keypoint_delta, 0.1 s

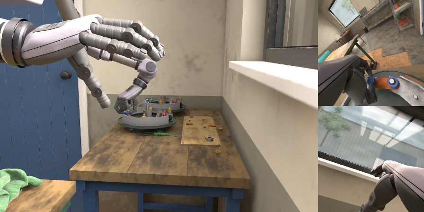R -45 36 427, 72 67 18, 69 -68 -25, 96, tips 15 -12 123, 26 105 124, 5 106 125, -16 106 122, -40 102 103. L -145 283 1269, 0 100 -1, 90 0 43, 9, tips 15 -29 108, 22 -61 109, 5 -45 62, -12 -43 55, -28 -40 51. Base. Camera 346, 0 19 98, 100 0 0

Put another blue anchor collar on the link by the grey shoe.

R500500500i500500500 L500504500492500496508500504t502493498i499507497m500500500r500500500l500501501 B500500500
